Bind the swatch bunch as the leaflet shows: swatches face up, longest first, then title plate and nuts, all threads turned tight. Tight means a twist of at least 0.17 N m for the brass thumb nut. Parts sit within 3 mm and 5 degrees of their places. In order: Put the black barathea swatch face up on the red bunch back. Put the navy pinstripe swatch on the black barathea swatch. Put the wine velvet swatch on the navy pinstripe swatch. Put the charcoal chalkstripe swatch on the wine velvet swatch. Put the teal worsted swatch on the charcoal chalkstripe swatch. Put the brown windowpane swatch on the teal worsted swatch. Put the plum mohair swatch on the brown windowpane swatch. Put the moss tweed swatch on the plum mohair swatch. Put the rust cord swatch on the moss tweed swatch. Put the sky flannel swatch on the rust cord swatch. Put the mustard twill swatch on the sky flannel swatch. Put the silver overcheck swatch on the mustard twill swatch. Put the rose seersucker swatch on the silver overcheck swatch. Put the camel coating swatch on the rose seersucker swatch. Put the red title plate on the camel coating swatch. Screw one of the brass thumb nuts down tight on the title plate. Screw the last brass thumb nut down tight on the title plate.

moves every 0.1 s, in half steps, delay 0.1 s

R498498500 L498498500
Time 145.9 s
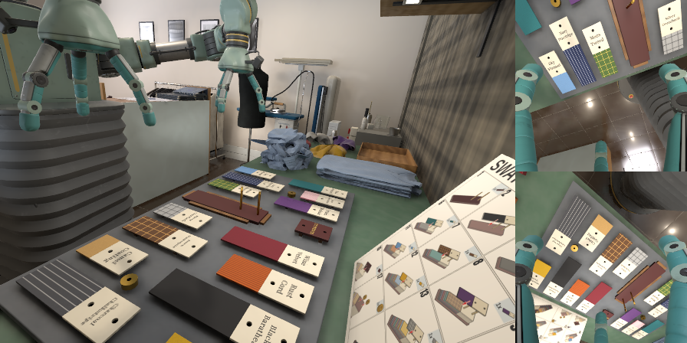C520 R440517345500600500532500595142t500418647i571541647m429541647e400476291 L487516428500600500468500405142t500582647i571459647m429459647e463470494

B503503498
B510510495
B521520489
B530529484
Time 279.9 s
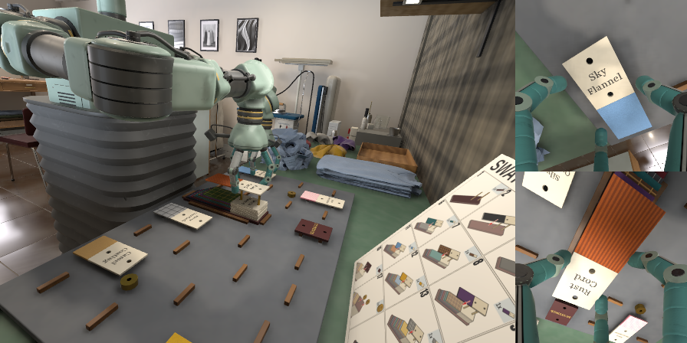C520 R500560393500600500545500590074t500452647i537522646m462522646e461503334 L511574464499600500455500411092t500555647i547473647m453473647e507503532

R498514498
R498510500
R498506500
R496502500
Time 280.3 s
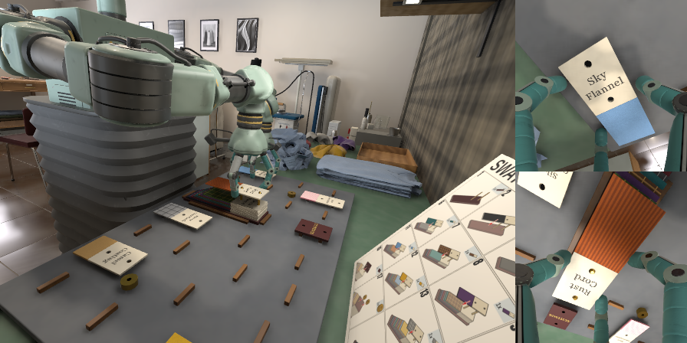C520 R500562393500600500545500590074t500452647i537522646m462522646e461504334 L511576463500600500455500411092t500555647i547473647m453473647e507503532

hold
R496500498
R498500498
R498500500
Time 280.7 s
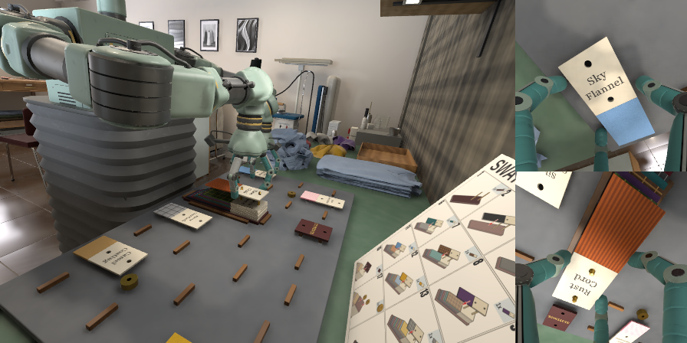C520 R500563393500600500545500590074t500452647i537522646m462522646e461505334 L511576463500600500455499411092t500555647i547473647m453473647e507503532

R496500502
R496504500
R498510498
R498518498
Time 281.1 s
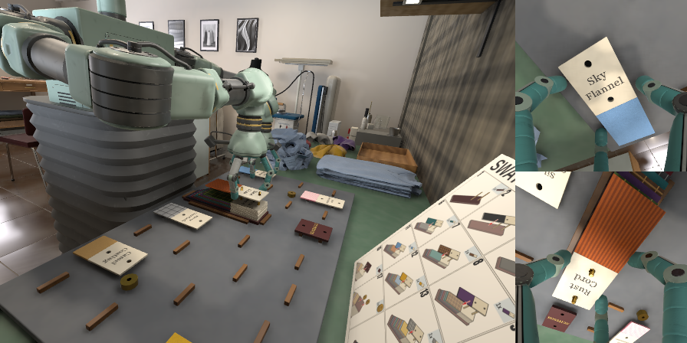C520 R499564393500600500545500590074t500452647i537522646m462522646e461506334 L511576463500600500455499411092t500555647i547473647m453473647e507503532

R498524498
R496522500
R496518500
hold
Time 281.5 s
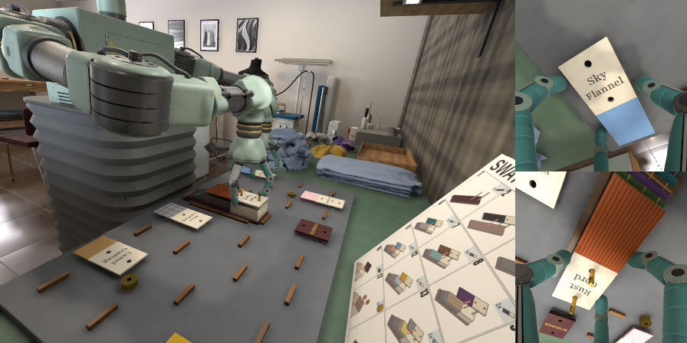C520 R500568393500600500545500590074t500452647i537522646m462522646e461509334 L511576463500600500455499411092t500555647i547473647m453473647e507503532

hold
hold
Rt500505500i499497500m501497500 L498498500t500496500i496502500m503502500
R498496498t500502500i500499500m500499500 Lt500488500i490506500m510506500
Rt500499500i501500500m499500500 Lt500488500i490506500
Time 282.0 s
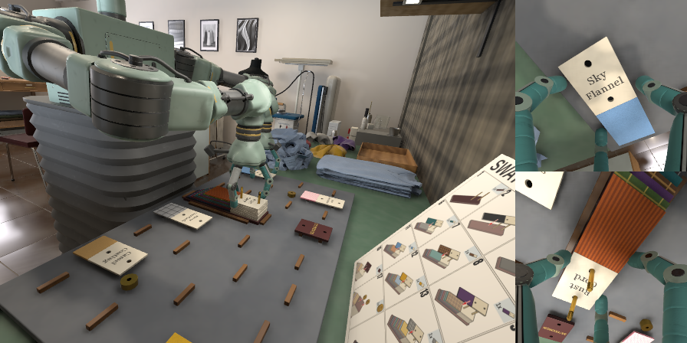C520 R499569393500600500545500590074t500452647i537522646m462522646e461509334 L511576463500600500455499411089t500553647i545474647m455474647e507503532

R498492500t500498500i502501500m498501500 L498496500t500488500i490506500m510506500
R498480500t500497500i503502500m497502500 L498494500t500499500i499501500m501501500
R496462498t500496500i504502500m496502500 L498490500t500496499i496504499m505504499
R496442496t500494500i508504500m492504500 L496484498i498504499m504505499
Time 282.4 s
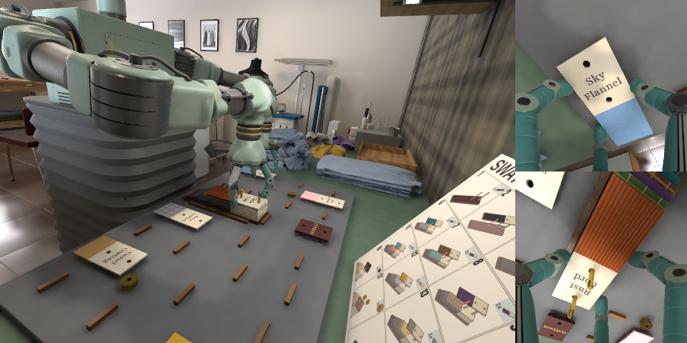C520 R500567393500600500545500590079t500449647i539524646m460524646e461507334 L511576464500600500455499410076t500547647i538476647m461476647e507503532

R496432488t500497500 L496474498t500493499i497504500m505506499
R496442464 L496460490i497504500m504506499
R495464436 L494448478
R493488406 L487452452
